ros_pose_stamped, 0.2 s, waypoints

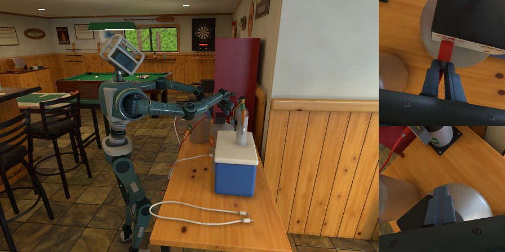R 726 -167 1095, 47 37 -80, 47 -87 -13, 0. L 619 -103 1066, 34 -24 -91, -56 -83 0, 10. Base. Camera -209 -1473 1605, 41 84 -36, 90 -44 -1
right_pose: {position: {x: 0.7260, y: -0.1673, z: 1.0947}, orientation: {x: -0.926, y: -0.210, z: -0.284, w: 0.137}}
right_gripper: {position: 0.0000}
left_pose: {position: {x: 0.6189, y: -0.1032, z: 1.0657}, orientation: {x: 0.933, y: -0.288, z: 0.203, w: 0.065}}
left_gripper: {position: 0.0099}
base: {forward: 0.0000, left: 0.0000, turn_left: 0.000}

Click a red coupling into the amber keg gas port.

right_pose: {position: {x: 0.7132, y: -0.1587, z: 1.0937}, orientation: {x: -0.926, y: -0.217, z: -0.272, w: 0.146}}
right_gripper: {position: 0.0002}
left_pose: {position: {x: 0.6301, y: -0.1103, z: 1.0783}, orientation: {x: 0.925, y: -0.287, z: 0.236, w: 0.075}}
left_gripper: {position: 0.0000}
base: {forward: -0.0001, left: 0.0000, turn_left: 0.000}
